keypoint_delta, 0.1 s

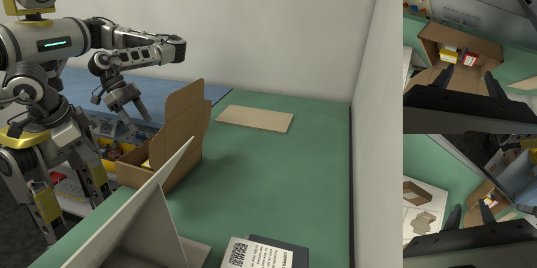R -244 337 586, 29 89 35, -47 -18 86, 40. L -185 373 844, 53 82 -21, 38 -1 93, 70. Base. Camera 511, 0 44 90, 100 0 0

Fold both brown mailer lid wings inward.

R513491511507494514496495507 L521490517488501449495499512 B500500500
